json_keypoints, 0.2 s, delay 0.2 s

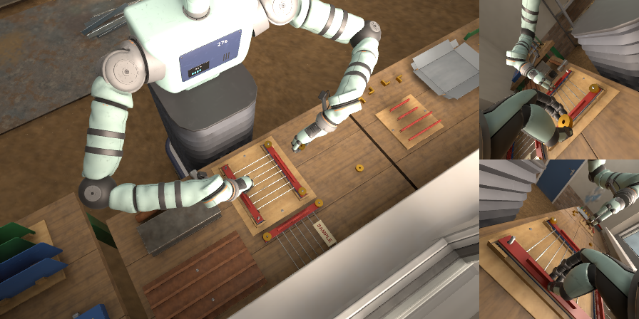R 416 -76 32, 0 1 -100, 0 100 1, 1, tips 14 31 104, 21 44 105, 5 44 104. L 409 148 108, 0 1 -100, 2 100 1, 17, tips 13 -24 104, 21 -54 105, 6 -53 105. Base. Camera 709 -263 1001, -37 22 -90, 52 85 0
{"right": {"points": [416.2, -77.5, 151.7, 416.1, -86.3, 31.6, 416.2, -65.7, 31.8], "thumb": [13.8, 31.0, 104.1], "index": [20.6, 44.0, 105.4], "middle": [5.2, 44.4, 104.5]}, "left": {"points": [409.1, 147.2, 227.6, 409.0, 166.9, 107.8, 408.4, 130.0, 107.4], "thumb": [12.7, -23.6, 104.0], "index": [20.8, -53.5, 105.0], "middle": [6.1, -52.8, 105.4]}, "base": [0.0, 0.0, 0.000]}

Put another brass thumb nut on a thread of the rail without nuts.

{"right": {"points": [416.1, -77.5, 149.9, 415.9, -86.1, 29.8, 416.0, -66.1, 30.1], "thumb": [16.6, 49.9, 96.1], "index": [17.9, 34.9, 101.5], "middle": [4.9, 36.2, 100.3]}, "left": {"points": [384.7, 86.4, 227.2, 381.1, 97.6, 107.3, 387.4, 76.4, 107.2], "thumb": [15.0, -48.4, 94.6], "index": [17.9, -41.4, 101.1], "middle": [4.6, -40.7, 99.8]}}
